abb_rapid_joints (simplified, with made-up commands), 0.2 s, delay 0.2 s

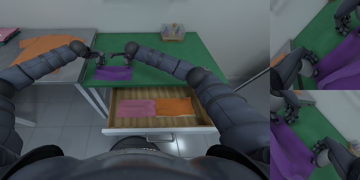R joints 68 9 -75 78 36 -73 54, 628 52 779, 1 0 -100, 97 23 1, 23, tips 15 28 124, 21 66 125, 4 66 125, -12 67 122, -28 69 109. L joints 69 48 -77 92 54 -56 38, 636 227 780, 1 0 -100, -98 20 -1, 24, tips 15 -27 124, 21 -66 125, 4 -66 125, -12 -67 122, -28 -69 109. Torso joints 566. Base. Head 0 57. Camera 120 0 1263, 54 0 -84, 0 -100 0
T_ROB_R: MoveAbsJ [68.1,9.1,-74.7,77.7,36.4,-72.5,54.0], v10, fine, tool0;
T_ROB_R: g_MoveTo 23.4;
T_ROB_R: Set_thumb [15.1,27.7,124.5];
T_ROB_R: Set_index [20.9,66.3,125.1];
T_ROB_R: Set_middle [4.0,65.8,124.9];
T_ROB_R: Set_ring [-12.2,66.6,121.6];
T_ROB_R: Set_little [-27.8,69.4,109.3];
T_ROB_L: MoveAbsJ [69.5,48.1,-76.8,91.8,54.3,-56.5,37.6], v10, fine, tool0;
T_ROB_L: g_MoveTo 23.8;
T_ROB_L: Set_thumb [15.2,-27.3,124.0];
T_ROB_L: Set_index [21.1,-65.9,125.4];
T_ROB_L: Set_middle [4.0,-66.3,125.4];
T_ROB_L: Set_ring [-12.3,-67.4,121.8];
T_ROB_L: Set_little [-27.8,-69.0,109.1];
Set_torso [565.8];
Set_base [0.0,0.0,0.0];
Set_head [-0.1,57.4];

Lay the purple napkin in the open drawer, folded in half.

T_ROB_R: MoveAbsJ [68.0,9.1,-74.7,77.6,36.3,-72.4,54.0], v10, fine, tool0;
T_ROB_R: g_MoveTo 23.6;
T_ROB_R: Set_thumb [15.3,27.4,124.5];
T_ROB_R: Set_index [20.9,66.5,125.1];
T_ROB_R: Set_middle [3.9,66.6,124.9];
T_ROB_R: Set_ring [-12.3,66.6,121.7];
T_ROB_R: Set_little [-27.7,69.3,109.3];
T_ROB_L: MoveAbsJ [69.0,48.1,-76.8,91.5,54.0,-56.0,37.6], v20, fine, tool0;
T_ROB_L: Set_thumb [15.3,-27.2,123.9];
T_ROB_L: Set_index [21.1,-66.3,126.0];
T_ROB_L: Set_middle [4.1,-66.8,125.3];
T_ROB_L: Set_ring [-12.3,-67.3,121.8];
T_ROB_L: Set_little [-27.6,-69.7,109.1];
Set_base [-0.2,0.0,0.0];
